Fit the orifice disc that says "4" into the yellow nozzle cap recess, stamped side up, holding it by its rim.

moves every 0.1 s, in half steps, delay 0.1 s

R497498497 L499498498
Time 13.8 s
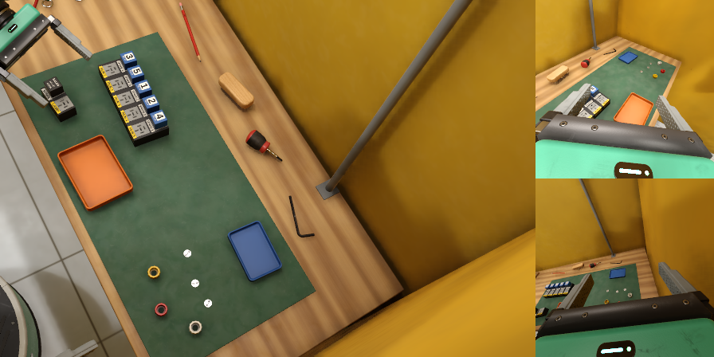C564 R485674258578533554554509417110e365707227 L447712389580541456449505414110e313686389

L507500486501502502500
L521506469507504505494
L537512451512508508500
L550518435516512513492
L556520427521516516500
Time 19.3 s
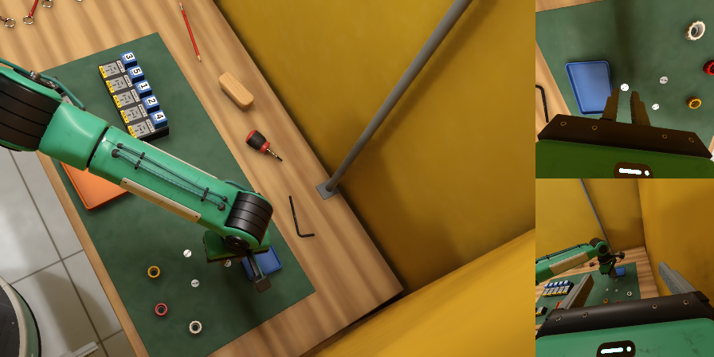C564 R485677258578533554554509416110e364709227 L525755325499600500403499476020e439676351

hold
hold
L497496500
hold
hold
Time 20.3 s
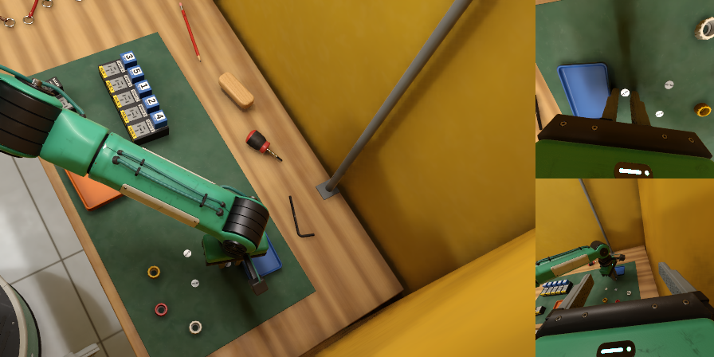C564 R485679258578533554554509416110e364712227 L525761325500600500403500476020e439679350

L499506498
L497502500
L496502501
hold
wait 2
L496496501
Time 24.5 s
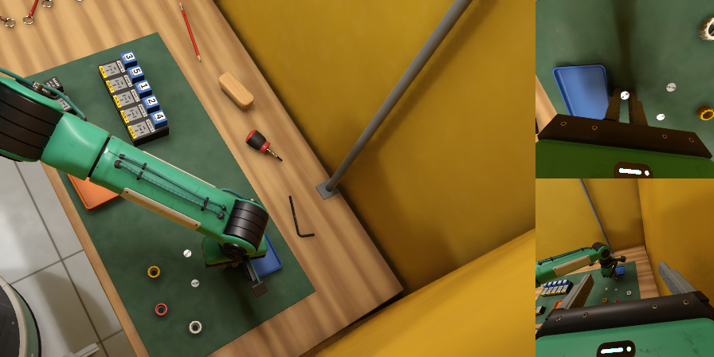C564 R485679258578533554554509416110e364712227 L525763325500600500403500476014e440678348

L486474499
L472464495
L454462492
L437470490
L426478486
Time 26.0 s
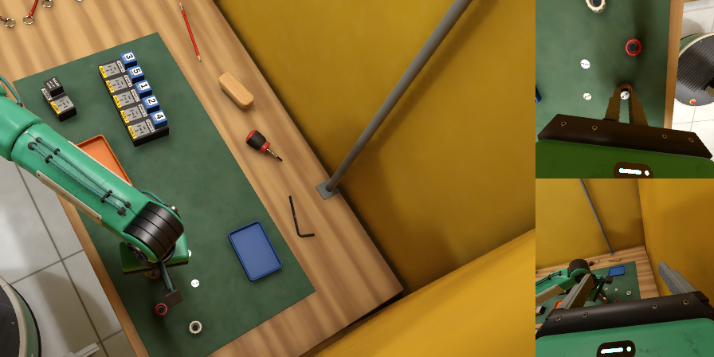C564 R485679258578533554554509417110e364712227 L490758319500600500403500476014e411700367

L497504500
L497502500
hold
hold
L500498500499500508497
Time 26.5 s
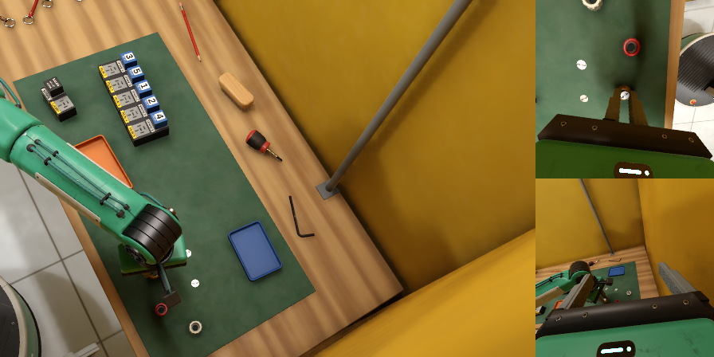C564 R485679258578533554554509416110e364712227 L489759318500600500403500476014e410700367

L500494500497500515500
L499494498497500513500
hold
hold
L497496503
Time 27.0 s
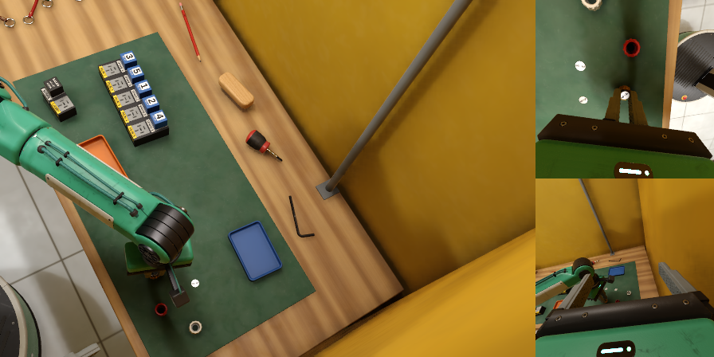C564 R485679258578533554554509416110e364712227 L490759318492600498403492476014e413699365

hold
hold
L499498498500498500500
L499498498
L499498498499498498500
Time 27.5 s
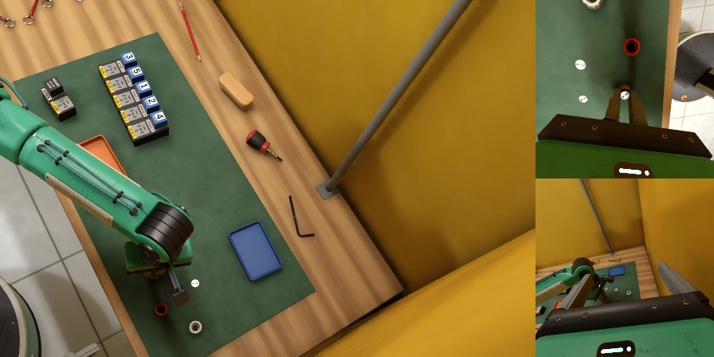C564 R485679258578533554554509416110e364712227 L490759318492600498403492476014e413699365

hold
hold
L498498501500500500507
hold
L497496500500500500503
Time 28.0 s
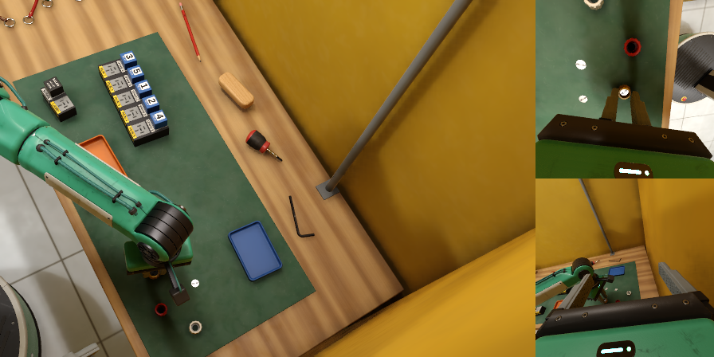C564 R485679258578533554554509416110e364712227 L490759319492600498403492475021e413699365

L497482500496500498500
L495466504491500495513e495498522
L496452511485498492500
L493446516481498490514
L492446522477500488500
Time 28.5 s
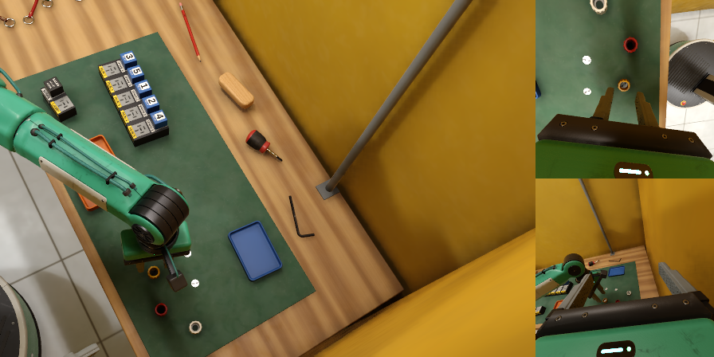C564 R485679258578533554554509417110e364712227 L489751320497599489403495475047e411699370

L491448526477500488513
L491452526480498488500
L492456528482498491506
L492462525489500496500
L493470519
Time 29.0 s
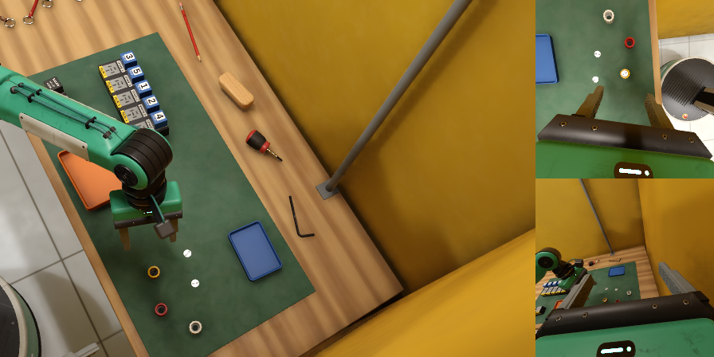C564 R485679258578533554554509417110e364712227 L487738327507596471403500475070e401700381

L495482509499500498500
hold
L497498500
hold
hold
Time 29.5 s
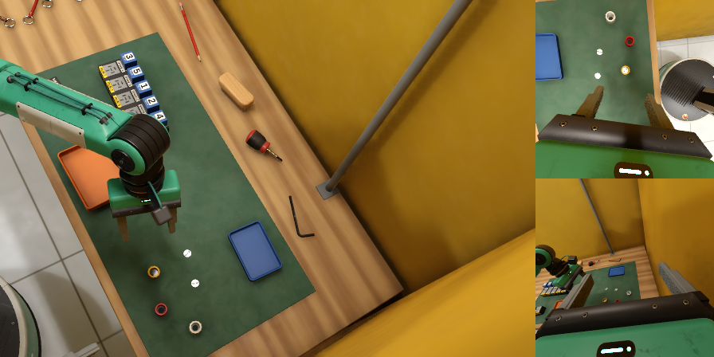C564 R485679258578533554554509417110e364712227 L487735329508595470403500475070e400700384

hold
hold
hold
hold
hold
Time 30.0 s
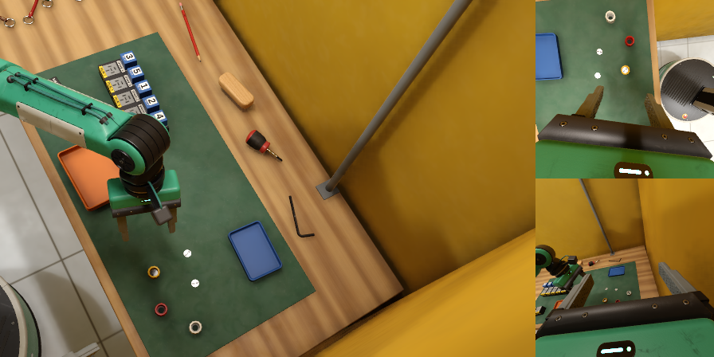C564 R485679258578533554554509417110e364712227 L487735329508595470403500475070e400700384

hold
hold
hold
hold
hold
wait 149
done
